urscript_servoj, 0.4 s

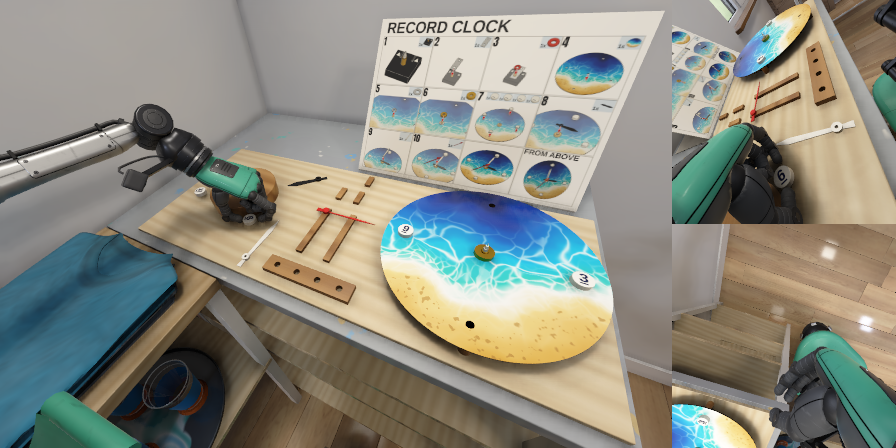R joints 127 124 -94 132 -66 91 -51, 338 -346 117, 40 82 -40, -17 -37 -92, 14, tips 15 32 125, 21 62 126, 4 62 126, -12 61 122, -28 64 109. L joints 101 88 -92 101 123 -68 -68, 464 364 10, 0 0 -100, -30 96 0, 18, tips 17 -24 106, 17 -70 108, 7 -43 74, -10 -40 66, -22 -39 60. Torso joints 151. Base. Head 23 32. Camera 191 35 370, 62 33 -71, 38 -92 -10
servoj([2.2125, 2.1671, -1.6376, 2.3102, -1.1487, 1.5876, -0.8960]) # right
rq_move(217) # right
set_thumb([0.015, 0.032, 0.125]) # right
set_index([0.021, 0.062, 0.126]) # right
set_middle([0.004, 0.062, 0.126]) # right
set_ring([-0.012, 0.061, 0.122]) # right
set_little([-0.028, 0.064, 0.109]) # right
servoj([1.7637, 1.5335, -1.6006, 1.7556, 2.1490, -1.1889, -1.1934]) # left
rq_move(206) # left
set_thumb([0.017, -0.024, 0.106]) # left
set_index([0.017, -0.070, 0.108]) # left
set_middle([0.007, -0.043, 0.074]) # left
set_ring([-0.010, -0.040, 0.066]) # left
set_little([-0.022, -0.039, 0.060]) # left
set_torso([0.151])
set_base([0.000, 0.000, 0.0000])
set_head([0.3985, 0.5592])

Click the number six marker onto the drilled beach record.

rq_move(216) # right
set_index([0.021, 0.062, 0.125]) # right
rq_move(229) # left
set_thumb([0.018, -0.028, 0.106]) # left
set_index([0.017, -0.063, 0.108]) # left
set_little([-0.021, -0.039, 0.060]) # left
set_base([0.000, 0.000, -0.0001])
